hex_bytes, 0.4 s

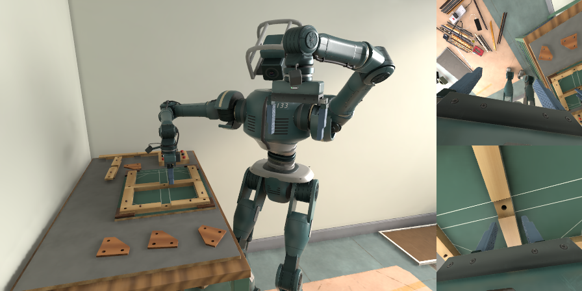R -210 475 1128, 1 100 -1, -21 1 98, 52. L 185 163 675, 0 100 0, -85 0 53, 110. Base. Camera 529, 0 28 96, 100 1 0

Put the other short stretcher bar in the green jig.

AA3A64695809809B93868800800800800800800000800800800
